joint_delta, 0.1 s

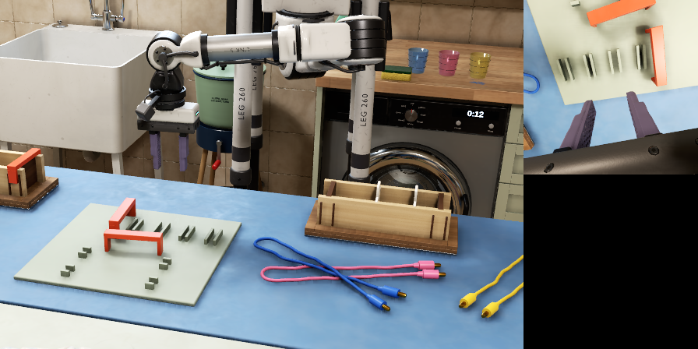R joints -26 108 88 112 72 85 -81, 622 -237 149, -1 1 -100, -7 -100 -1, 42. Torso joints 659. Base. Camera 1984 64 721, -92 -8 -39, -10 99 2

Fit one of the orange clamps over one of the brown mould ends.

R589486536432519485480500 B500500500
